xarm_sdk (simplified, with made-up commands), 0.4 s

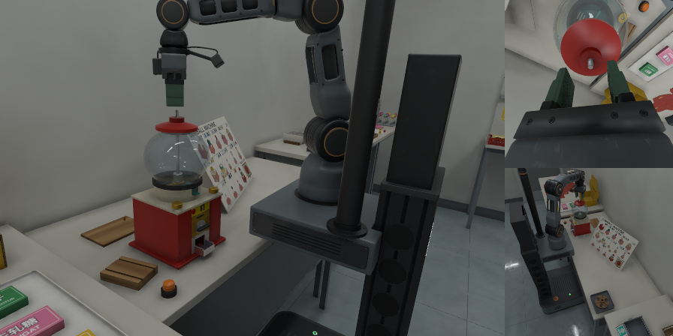R 357 274 386, 0 -1 -100, -69 73 0, 50. Base. Camera -221 855 464, 50 -82 -29, -85 -53 5
arm.set_servo_cartesian([356.8, 273.6, 386.0, -179.8, -0.5, -136.7])
arm.set_gripper_position(454)
base.move(0.0, 0.0, 0.0)

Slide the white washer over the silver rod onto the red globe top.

arm.set_servo_cartesian([421.5, 240.9, 385.8, -179.8, -0.6, -136.7])
arm.set_gripper_position(381)
base.move(0.1, 0.0, 0.0)
